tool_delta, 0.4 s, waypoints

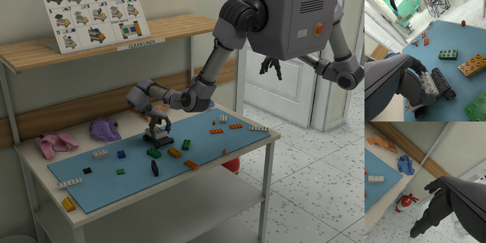R 436 698 1919, 1 100 0, -60 0 80, 96, tips 15 -12 123, 26 105 124, 5 106 125, -16 106 122, -40 102 103. L -114 870 1639, 0 100 0, -81 0 -59, 57, tips 15 -11 124, 24 -83 126, 5 -83 125, -12 -43 56, -27 -36 54. Base. Camera 935, -1 44 90, 100 1 0

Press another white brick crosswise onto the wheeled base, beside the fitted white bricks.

R500500500 L499500501500500500485t504462490i498520497m500520495r500500500l500499500 B500500500
